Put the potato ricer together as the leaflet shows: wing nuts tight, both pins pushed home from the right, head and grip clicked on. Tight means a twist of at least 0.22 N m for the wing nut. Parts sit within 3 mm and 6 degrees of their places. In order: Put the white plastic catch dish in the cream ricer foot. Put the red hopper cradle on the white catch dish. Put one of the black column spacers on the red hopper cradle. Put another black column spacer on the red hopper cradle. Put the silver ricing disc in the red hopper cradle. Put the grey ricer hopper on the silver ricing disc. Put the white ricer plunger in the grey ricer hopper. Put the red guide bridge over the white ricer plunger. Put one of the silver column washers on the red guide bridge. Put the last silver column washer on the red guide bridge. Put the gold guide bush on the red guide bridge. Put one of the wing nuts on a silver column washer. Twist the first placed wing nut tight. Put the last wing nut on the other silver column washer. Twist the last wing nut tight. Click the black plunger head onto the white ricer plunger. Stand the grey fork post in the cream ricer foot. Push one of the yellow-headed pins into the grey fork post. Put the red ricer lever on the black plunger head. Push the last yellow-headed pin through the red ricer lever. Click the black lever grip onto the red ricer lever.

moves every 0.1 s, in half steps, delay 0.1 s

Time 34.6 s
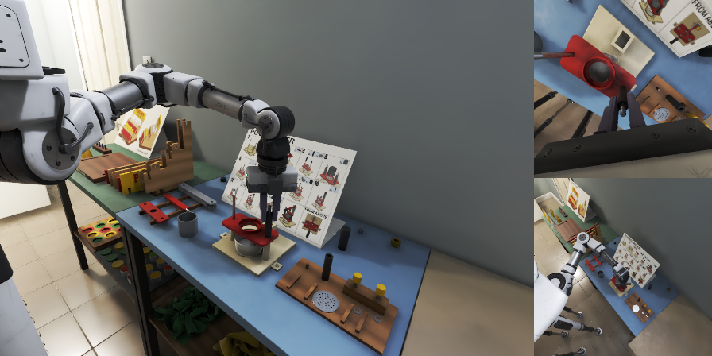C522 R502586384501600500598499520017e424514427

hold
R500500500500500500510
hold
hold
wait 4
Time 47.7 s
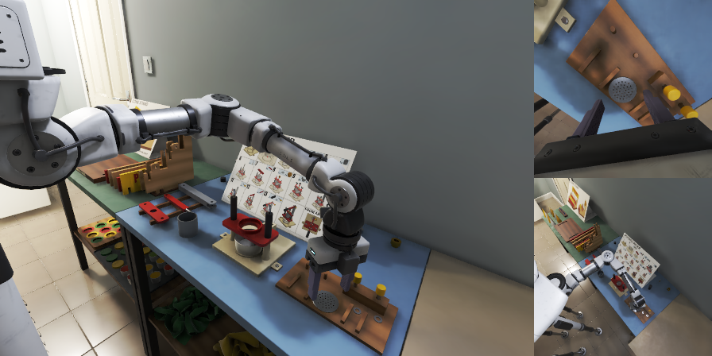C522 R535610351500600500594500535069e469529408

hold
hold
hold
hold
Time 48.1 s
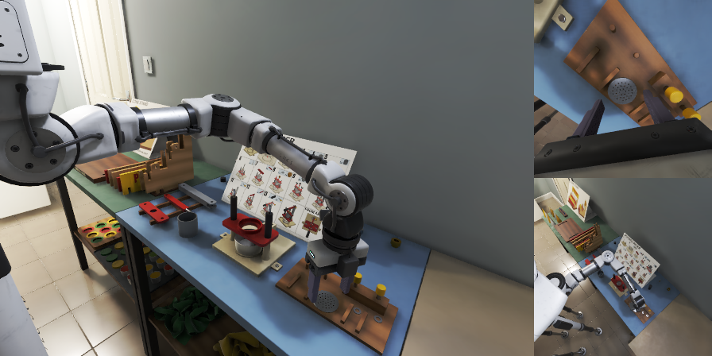C522 R535610351500600500594500535069e469529408

hold
R499506502
R499514502
R500522500
R501526498
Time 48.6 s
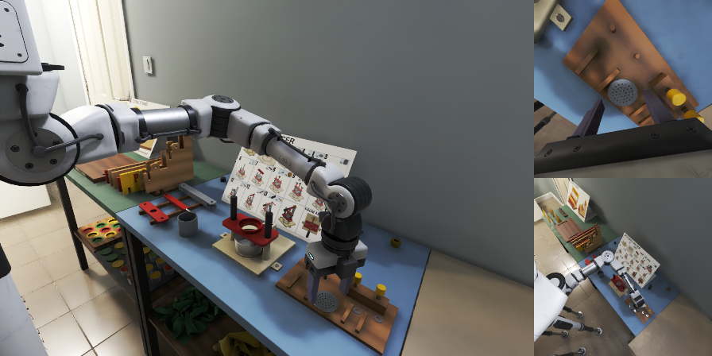C522 R535613351500600500594500534069e469531408

R500524500
R500518500
R500510500
R500504500
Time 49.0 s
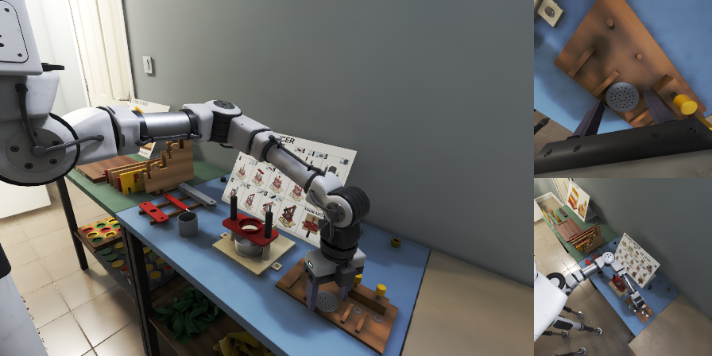C522 R535617351500600500594500534069e469534408

hold
R500500500500500500460
R500500500500500500460
R500500500500500500460
hold
R500500500500500500460
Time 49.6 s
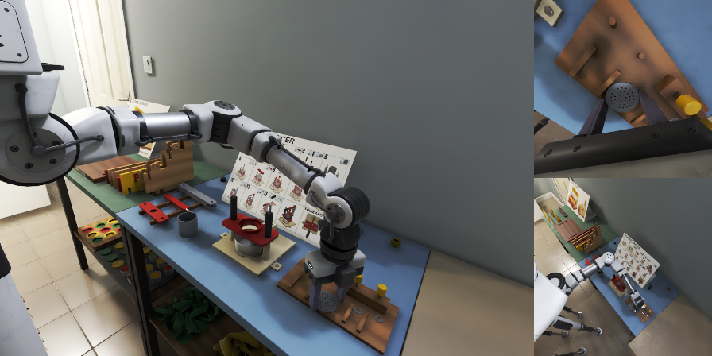C522 R535617351500600500594500534055e469534408

R500500500500500500490
R500500500500500500490
R500500500500500500490
hold
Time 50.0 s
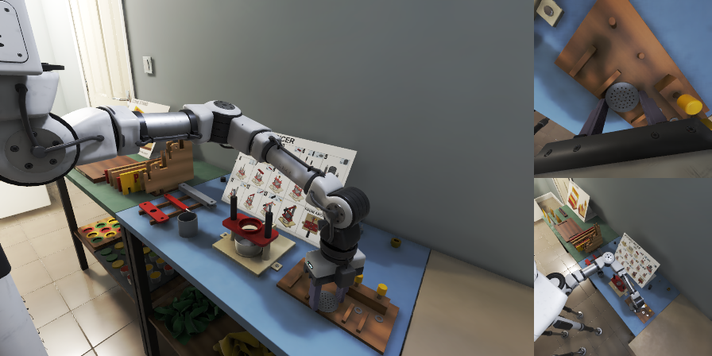C522 R535617351500600500594500534055e469534408

hold
hold
hold
R500488500
R499472502
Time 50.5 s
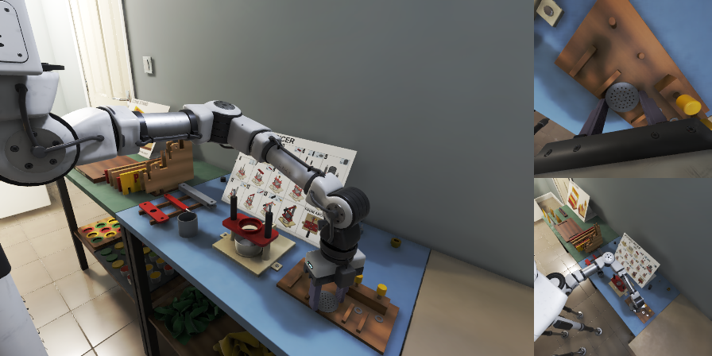C522 R535617351500600500594500534055e469534408

R495444506e490464507
R490422510e486450509
R478408521e468444521
R467406535e456448527
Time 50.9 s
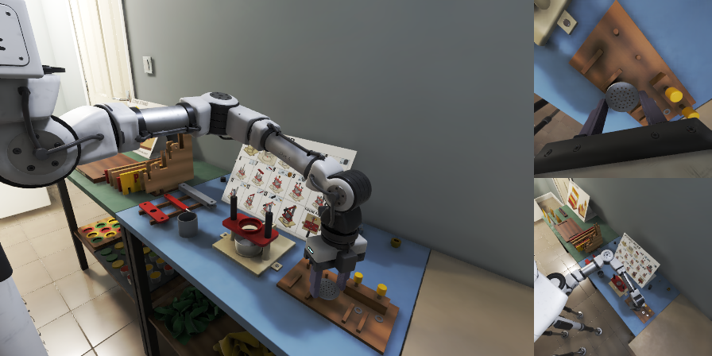C522 R534603352501600500594500535055e465524411

R454412546e442452532
R448418551500502503500e434454534
R447430553498510503500e429466533
R447438553494518505500e428478532
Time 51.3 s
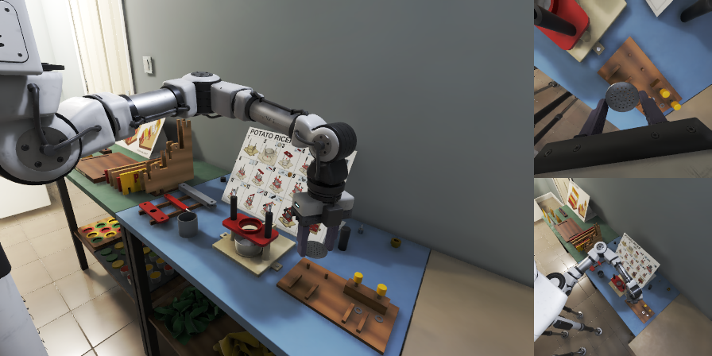C522 R524585362500600500594500533055e451515418

R447450550490526507500e429490530
R450460545489532509500
R454468540487534508500
R456472540487534508500
